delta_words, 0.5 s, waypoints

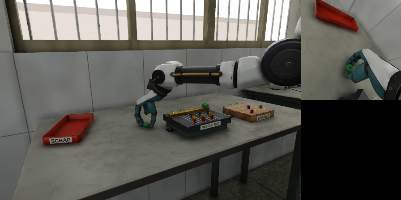R -24 252 668, 0 100 0, -83 0 56, 29, tips 15 24 124, 24 67 125, 6 69 125, -10 43 56, -22 42 51. Base. Camera 267, -1 23 97, 100 4 0

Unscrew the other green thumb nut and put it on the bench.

R left 1 up 45 open 5t500498500i500504500m501502500r500497510l500498507 B500500500
